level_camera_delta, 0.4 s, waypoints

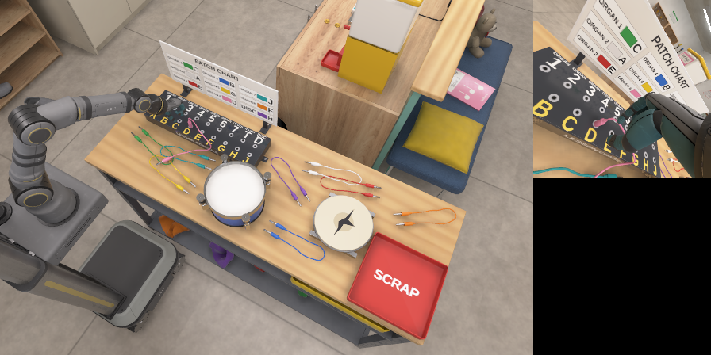R -335 1114 819, 7 100 -7, 69 0 72, 13, tips 12 21 105, 13 58 105, 5 37 62. Base. Camera 1259, 0 89 45, 100 0 0

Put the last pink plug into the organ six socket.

R434489426490552494499t500500500i500500501m500500500 B500500500
